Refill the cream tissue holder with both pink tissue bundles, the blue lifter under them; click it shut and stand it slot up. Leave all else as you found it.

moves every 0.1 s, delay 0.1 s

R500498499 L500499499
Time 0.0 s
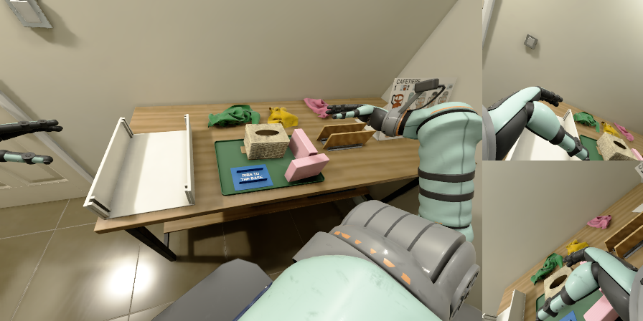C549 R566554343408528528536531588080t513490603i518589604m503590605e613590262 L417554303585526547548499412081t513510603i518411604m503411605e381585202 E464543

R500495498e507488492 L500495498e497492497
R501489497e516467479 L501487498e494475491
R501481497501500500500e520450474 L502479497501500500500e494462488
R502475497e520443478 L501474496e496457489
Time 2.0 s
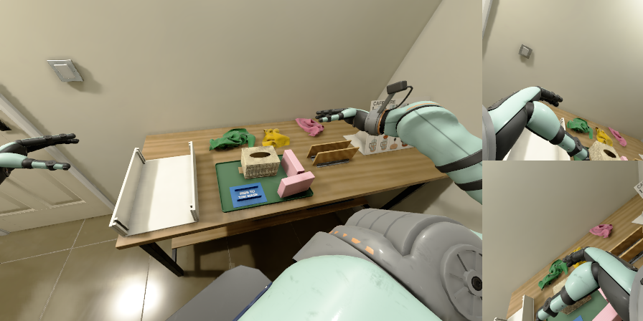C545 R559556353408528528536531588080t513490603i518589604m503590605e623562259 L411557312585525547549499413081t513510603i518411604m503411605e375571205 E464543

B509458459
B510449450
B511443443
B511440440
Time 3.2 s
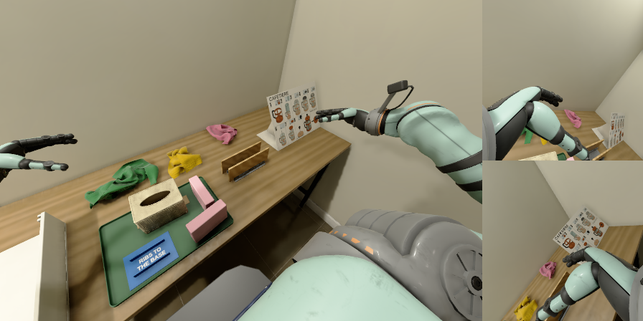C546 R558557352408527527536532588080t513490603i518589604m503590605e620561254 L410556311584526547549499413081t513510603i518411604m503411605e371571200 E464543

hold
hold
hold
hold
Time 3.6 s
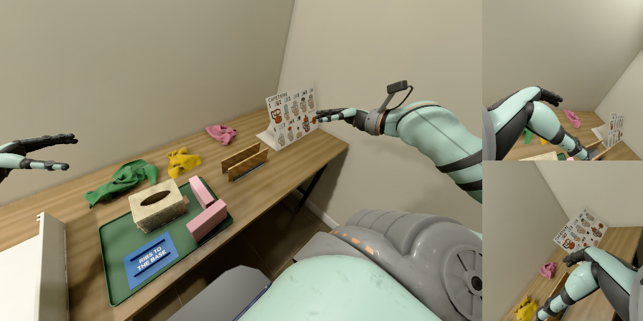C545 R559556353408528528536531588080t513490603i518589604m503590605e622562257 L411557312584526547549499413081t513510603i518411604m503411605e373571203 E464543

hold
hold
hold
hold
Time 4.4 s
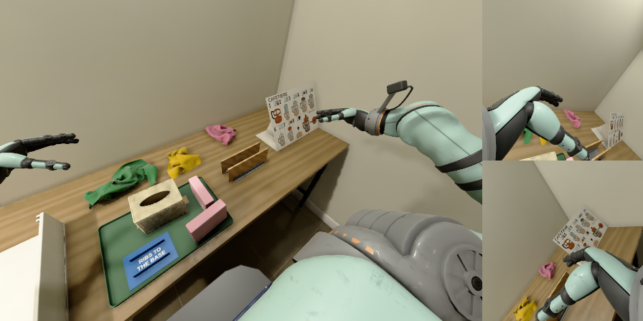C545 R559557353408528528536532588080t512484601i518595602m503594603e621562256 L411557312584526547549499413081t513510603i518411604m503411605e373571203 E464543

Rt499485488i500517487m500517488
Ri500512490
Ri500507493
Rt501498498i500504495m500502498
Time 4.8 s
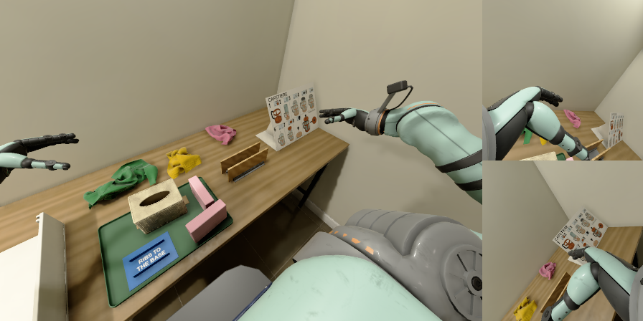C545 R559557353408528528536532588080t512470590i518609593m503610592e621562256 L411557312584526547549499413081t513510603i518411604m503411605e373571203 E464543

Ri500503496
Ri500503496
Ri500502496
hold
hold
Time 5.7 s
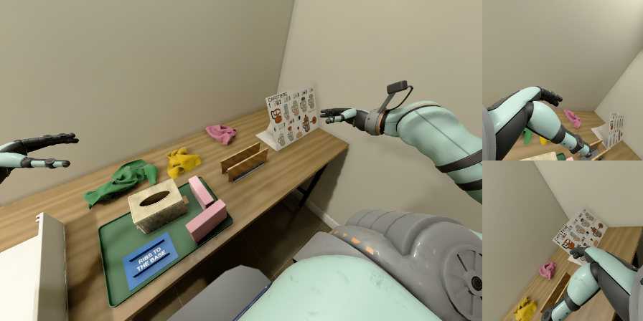C545 R559557353408528528536532588080t513469589i517610590m503611591e621562256 L411557312584526547549499413081t534498605i519405602m503405604e373571203 E464543

Lt525425463i504474479m500471487
Lt493435463i503484485m500480487
Lm500491492
Lt489484490i500498497m500495495
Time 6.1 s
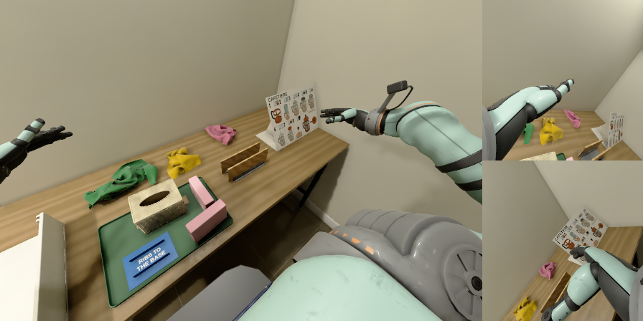C545 R559557353408528528536532588080t513469589i517610590m503611591e621562256 L411557312584526547549499413028t555420567i522383585m503376590e373571203 E464543

Lt495499501i496510509m500507506
Lt496514509i492537521m500543517
Lt487526511i492563520m501579500
Lt477535504i496562510m502574470
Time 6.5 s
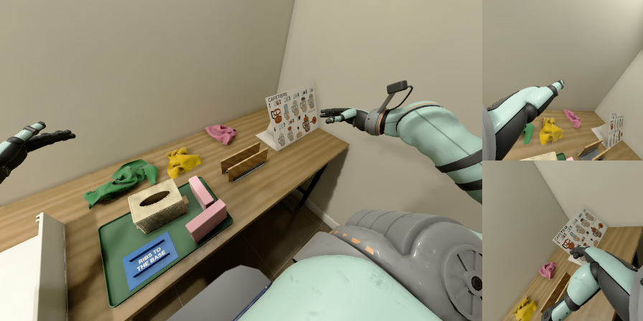C545 R559557353408528528536532588080t513469589i517610590m503611591e621562256 L411557312584526547549499413000t545428574i514416606m504418605e373571203 E464543

Lt475533495i500539500m501545458
Lt481524493m501514471
Lt491513496i500505499
Lt495505498i500503499m500501496
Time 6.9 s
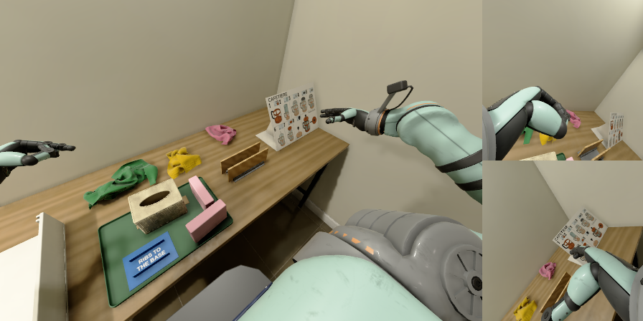C545 R559557353408528528536532588080t513469589i517610590m503611591e621562256 L411557312584526547549499413000t520460569i514455606m505463564e373571203 E464543

L500500499t497503499i500504499
L500509501498499502500t498502499i501504499
L501528503493497505500e502505503
L500550505487495509500e504511504
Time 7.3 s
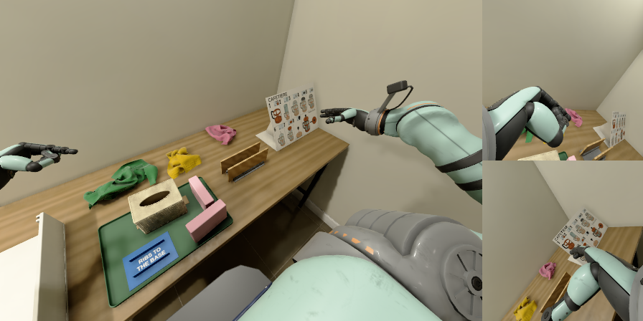C545 R559557353408528528536532588080t513469589i517610590m503611591e621562256 L411563313582531547551497414000t518463568i515459605m505463562e373572203 E464543

L498569505483492513500e505515506
L496579503481489517500
L494581499482486520500
L491573496486485521500e509518506
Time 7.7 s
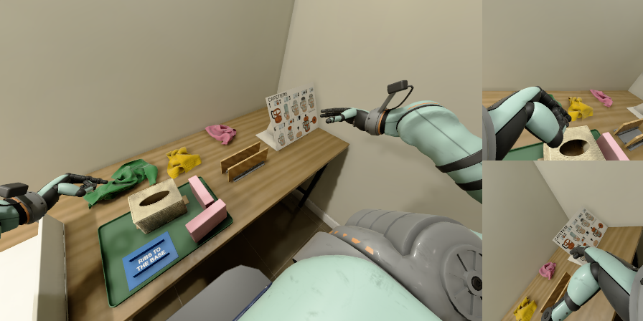C545 R559557353408528528536532588080t513469589i517610590m503611591e621562256 L409597315564561547565489425000t518463568i515460605m505463562e376580205 E464543

L491559495491485520500e508515506
L493544494495487518500e508514505
L495529495498491514500e506512504
L497515497499494509500e504507503
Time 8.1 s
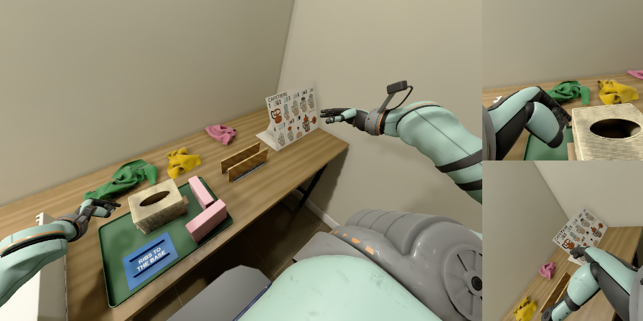C545 R559557353408528528536532588080t513469589i517610590m503611591e621562256 L404619313537578550579502439000t518463568i515460605m505463562e379586207 E464543

L499505498e502503502
hold
hold
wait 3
L500498498
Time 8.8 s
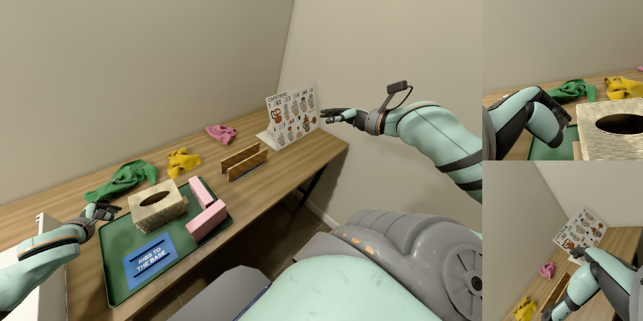C545 R559557353408528528536532588080t513469589i517610590m503611591e621562256 L404620313533580551580505441000t518463568i515460605m505463562e380587208 E464543

L500497498
hold
hold
hold
R500500500
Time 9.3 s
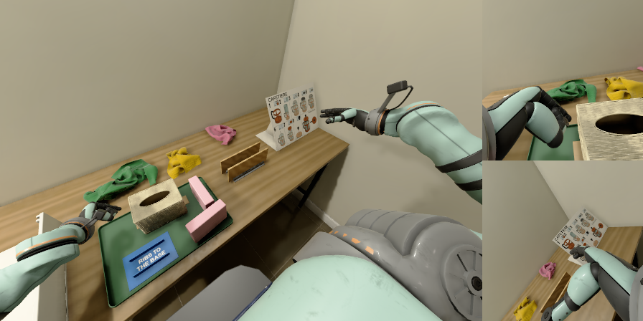C545 R559557353408528528536532588080t513469589i517610590m503611591e621562256 L404620313533580551580505441000t518463568i515460605m505463562e380587208 E464543

R500504502501499500500
R498510504503497499500
R496517507505495498500e495525508
R492526511507493497500e491534514
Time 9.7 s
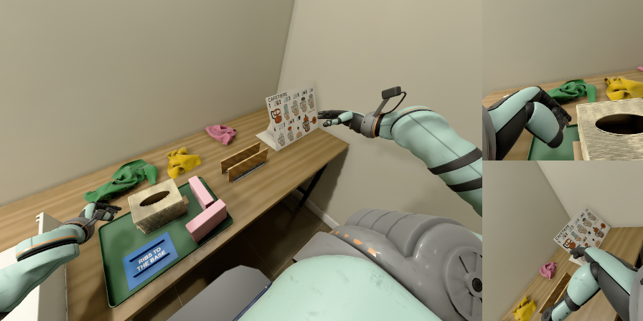C545 R558562355407528525532527591080t513469589i517610590m503611591e620568259 L404620313533580551580505441000t518463568i515460605m505463562e380587208 E464543

R484533514508491497500e488538518
R474539516510488496500e483542523
R460545516512485494500e476545529
R443547514515482493500e469546534
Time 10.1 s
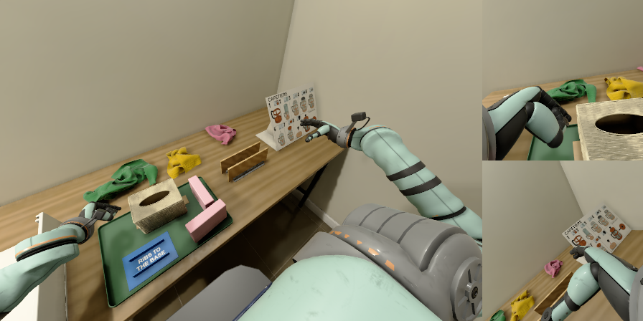C545 R547580362406531512516511598080t513469589i517610590m503611591e612587269 L404620313533580551580505441000t518463568i515460605m505463562e379587208 E464543

R426546510518478491500e462544540
R410542504521475490500
R395536495525473490500
R385528484529470489500
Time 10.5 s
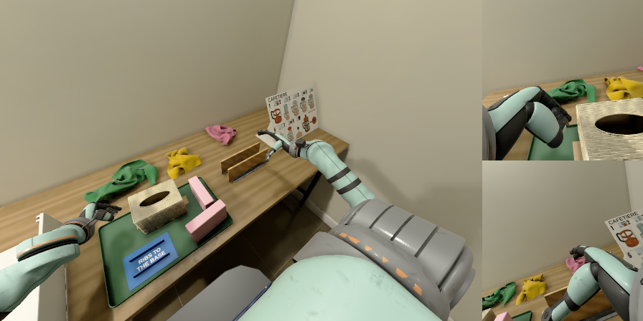C545 R508600364411544489479480596080t513469589i517610590m503611591e592605288 L404620313533580551580505441000t518463568i515460605m505463562e380587207 E464543

R382518471534468489500e439516551
R384510460538468490500e438506549
R392505452540468491500e436499544
R405501446542469493500e438492539
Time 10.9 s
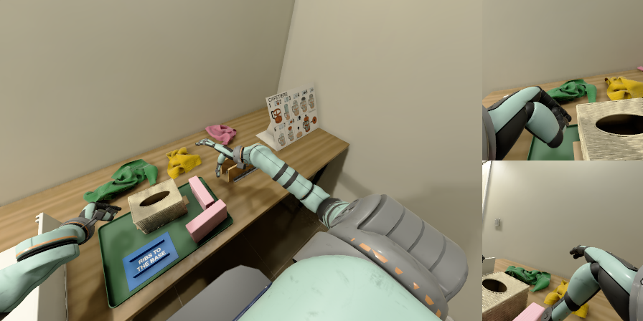C545 R459607349428566480435445552080t513469589i517610590m503611591e565609309 L404620312533580551580505441000t518463568i515460605m505463562e380587207 E464543

R419500445542471495500e443486534
R434501448540473496500e448482528
R449501454537476497500e454480522
R462501461532480498500e462481517
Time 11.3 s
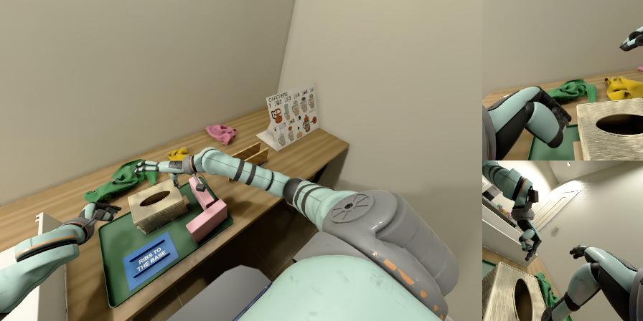C545 R428609328439579498422439484080t513469589i517610590m503611591e543602321 L404620312533580551580505441000t518463568i515460605m505463562e380587207 E464543

R472501470525484499500e470483513
R482501479518488500500e479487509
R491500488511493500500
R498499495505497500500
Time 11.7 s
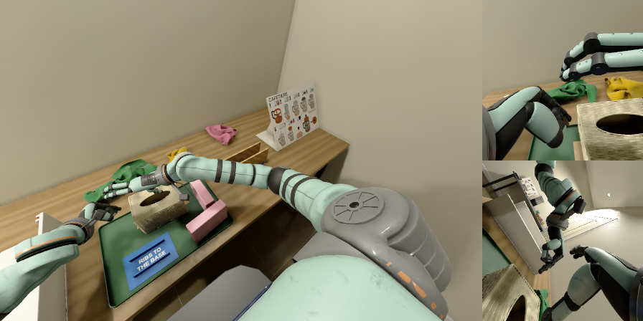C545 R419610319439579510427449454080t513469589i517610590m503611591e534597325 L405620312533580551580504441000t518463568i515460605m505463562e380586207 E464543

R501498498
hold
hold
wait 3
R502497499
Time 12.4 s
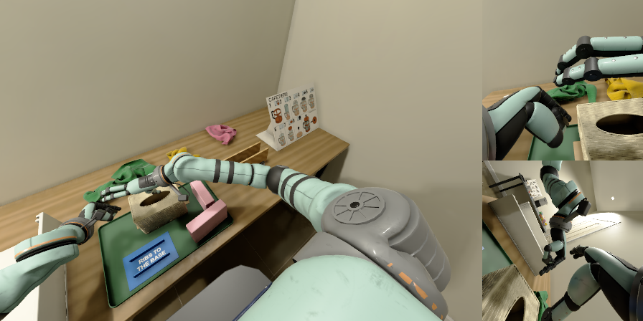C545 R419610319439578510428450453080t513469589i517610590m503611591e533597325 L404620312533580551580505441000t518463568i515460605m505463562e380586207 E464543

hold
hold
hold
R501482499t500504504i500494505m500495504 L501503499
R501463499t500509508i500488509m500490508 L501508499
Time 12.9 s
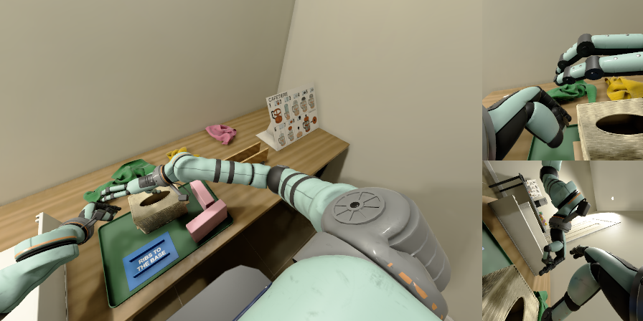C545 R419609318439578510428450453080t513469589i517610590m503611591e533596326 L404620312533580551580505441000t518463568i515460605m505463562e380587207 E464543

R501449499t500511508i500486509m500488509 L501511500
R501444499t500509506i500486509m500487508 L500514500
R501458499i500488507m500487507 L500517499501500501500
R501481499t500504502i500488505m500488505 L501519499
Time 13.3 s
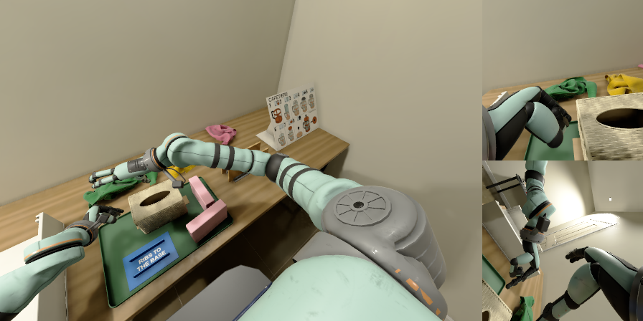C545 R419587318439578511428450453080t513480598i517595601m503597601e531585333 L404626312533580551580505441000t518463568i515460605m505463562e383591206 E464543

R501516499t500505503i500486503m500489503 L501519499
R501546499t500506503m500489501 L501518499e505506501
R501559499t500507504i500490500m500488500 L501516500
R501559500t500508503i500490500m500488500e506528481 L501513500500500500500
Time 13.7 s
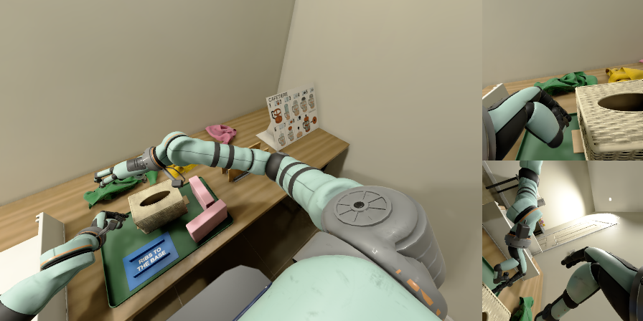C545 R419599318439578510428450453080t513486602i517579606m503582605e533593328 L404635312532580551580506441000t518463568i515460605m505463562e385594206 E464543

R501550499t500511502i500496500m500495500e503522484 L501511499
R501537499t500510501i500496500m500495500e501515488 L501507499
R501520499t500511501 L501503499
Ri501500500m500499500
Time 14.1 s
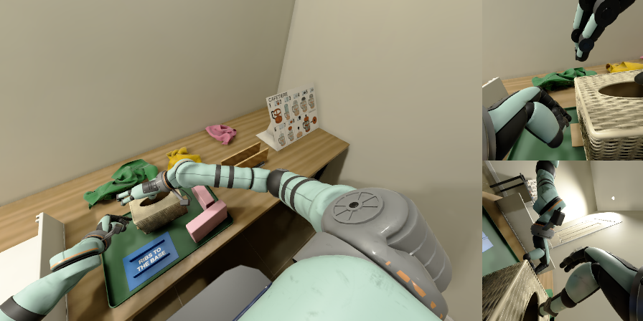C545 R419619319439578510428450453062t513498604i517572605m503573605e534600322 L404640312533579551580505441000t518463568i515460605m505463562e386596206 E464543

Rt500514501i500491500m500495500
R501498500t500501500i500499500m500499500
Rt500502500
Rt500502500i500500499m500499500
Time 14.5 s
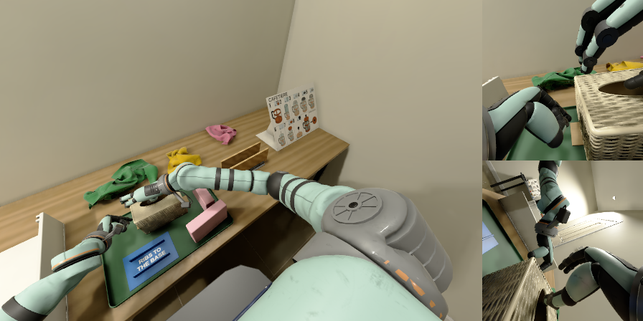C545 R419620319439578510428450453049t513507605i517568606m503570605e534600323 L404640312533580551580505441000t518463568i515460605m505463562e386596206 E464543

Rt501522497i500487498m500492499
Rt500499499i500502500m500501500
Rt500496499m500503500
L501499500
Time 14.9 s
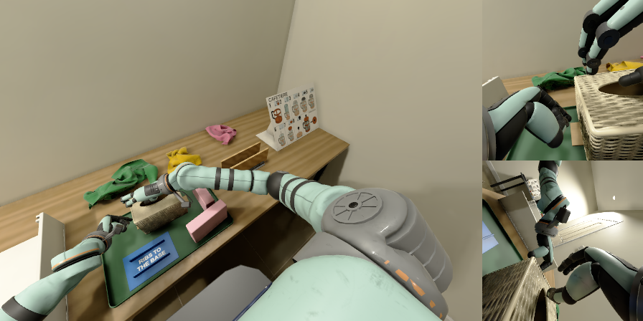C545 R419620319439578510428450453039t513515604i517565605m503568605e534600323 L404640312533580551580505441000t518463568i515460605m505463562e386596206 E464543

Rt500496500
hold
hold
R494507500 L504502501
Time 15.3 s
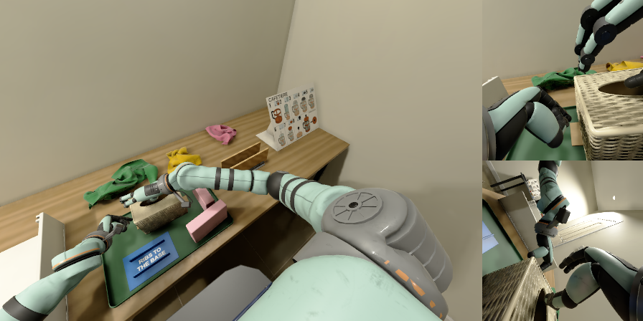C545 R419620319439578510428450453050t513508604i517571605m503571605e534600323 L404640312533580551580505441000t518463568i515460605m505463562e386596206 E464543

R487515501 L506506503
R484518501 L506509503
R485519501 L505510502
R486518502 L503509501
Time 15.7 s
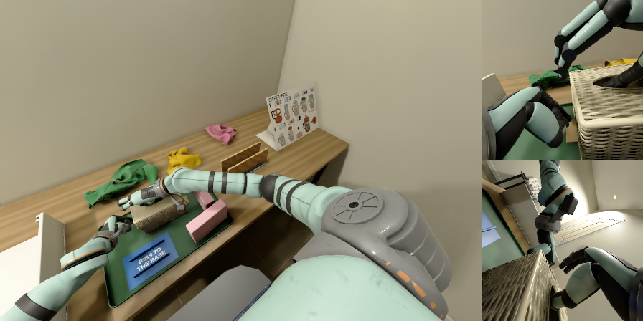C545 R412628319439578510428450453050t513508604i517571605m503571605e527602320 L407644314532580551580505441000t518463568i515460605m505463562e389599207 E464543

R488515501 L502507500
R494508500
L501500499
hold
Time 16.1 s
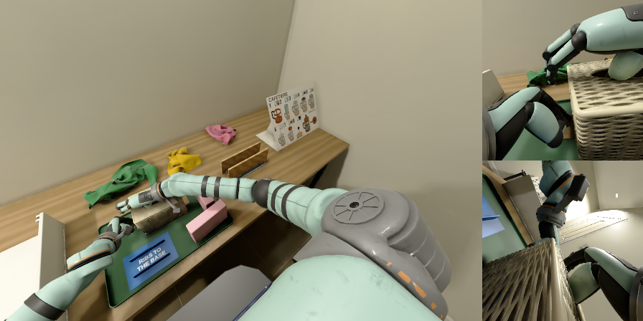C545 R409632320439578510428450453050t513508604i517571605m503571605e523603317 L407647314532580551580505441000t518463568i515460605m505463562e390600208 E464543

hold
Rt500504500i500497500m500497500
Rt500506500i500495500m500495500 L500500500
Rt500506500i500495500
Rt500505500i500495500m500495500 L501500499
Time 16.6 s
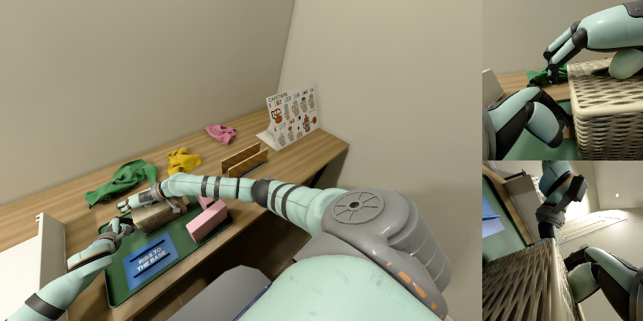C545 R409632320439579510428450453042t512512604i517567605m503567605e523603317 L407647314532580551580505441000t518463568i515460605m505463562e390600208 E464543

Rt500504500i500495500m500495500 L501500499
Rt500504500i500495500m500495500 L501500499
Ri500495500m500495500 L501500500
Rt500504500i500495500m500495500 L501500500
